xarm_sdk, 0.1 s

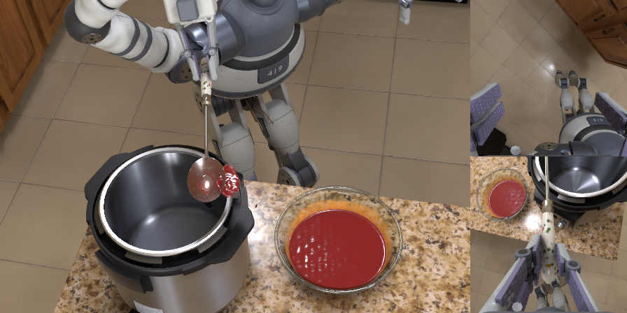R 300 -288 307, 44 -14 -89, -54 -83 -13, 20. L 344 220 214, 0 0 -100, 0 -100 0, 120. Camera 1164 -701 1200, -57 30 -77, 54 84 -8
right.set_servo_cartesian([300.0, -288.0, 307.2, -171.5, -26.2, -36.6])
right.set_gripper_position(145)
left.set_servo_cartesian([344.0, 220.4, 213.5, 180.0, 0.0, 0.0])
left.set_gripper_position(850)

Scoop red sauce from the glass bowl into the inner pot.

right.set_servo_cartesian([276.6, -315.4, 293.2, -171.7, -25.8, -47.6])
right.set_gripper_position(0)
left.set_servo_cartesian([344.1, 220.4, 213.9, 180.0, -0.1, 0.0])
